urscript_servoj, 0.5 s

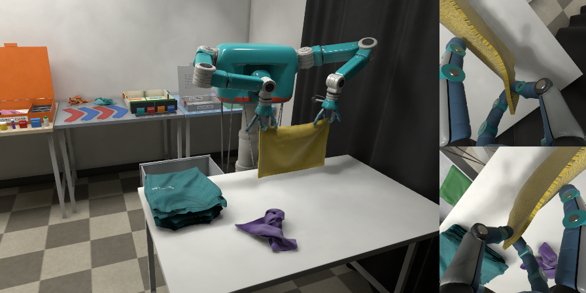R joints 81 27 -81 105 85 -82 81, 348 -29 1095, -5 -1 -100, 98 21 -5, 1, tips 0 -8 120, 75 0 122, 0 6 119, -83 0 119. L joints 81 91 -104 140 81 -62 76, 267 344 1096, -6 -1 -100, -98 -21 6, 0, tips 0 6 120, 76 0 122, 0 -6 120, -83 0 119. Torso joints 656. Base. Camera 1773 -472 1615, -91 15 -39, 15 99 3
servoj([1.4058, 0.4667, -1.4156, 1.8296, 1.4753, -1.4389, 1.4159]) # right
rq_move(253) # right
set_thumb([0.000, -0.008, 0.120]) # right
set_index([0.075, 0.000, 0.122]) # right
set_middle([0.000, 0.006, 0.119]) # right
set_ring([-0.083, 0.000, 0.119]) # right
servoj([1.4101, 1.5905, -1.8177, 2.4423, 1.4174, -1.0859, 1.3294]) # left
rq_move(255) # left
set_thumb([0.000, 0.006, 0.120]) # left
set_index([0.076, 0.000, 0.122]) # left
set_middle([0.000, -0.006, 0.120]) # left
set_ring([-0.083, 0.000, 0.119]) # left
set_torso([0.656])
set_base([0.000, 0.000, 0.0000])

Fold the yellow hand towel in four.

servoj([1.3715, 0.4396, -1.4680, 1.7868, 1.3419, -1.3789, 1.4076]) # right
rq_move(255) # right
set_thumb([0.000, 0.008, 0.108]) # right
set_middle([0.000, -0.019, 0.100]) # right
set_ring([-0.085, 0.000, 0.117]) # right
servoj([1.3291, 1.5365, -1.8317, 2.3967, 1.2370, -1.0166, 1.4021]) # left
set_thumb([0.000, -0.009, 0.108]) # left
set_middle([0.000, 0.019, 0.100]) # left
set_ring([-0.085, 0.000, 0.117]) # left
set_base([0.000, 0.000, 0.0001])
